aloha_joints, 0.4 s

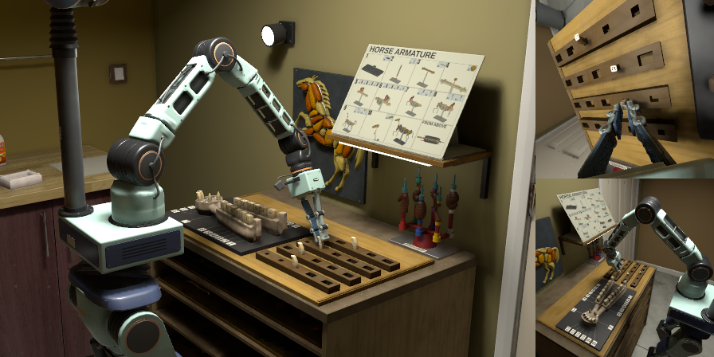R joints -13 44 -16 101 -26 40 21, 540 -112 65, 1 -46 -89, -3 89 -46, 12. Torso joints 407. Base. Camera -711 -1538 767, 57 77 -27, 80 -60 1
[-0.235, 0.762, -0.272, 1.755, -0.456, 0.697, 0.364, 0.09, 0.407, 0.000, 0.000, 0.000]

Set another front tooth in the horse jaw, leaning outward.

[-0.249, 0.635, -0.262, 1.753, -0.442, 0.822, 0.316, 0.00, 0.407, 0.000, 0.000, 0.000]
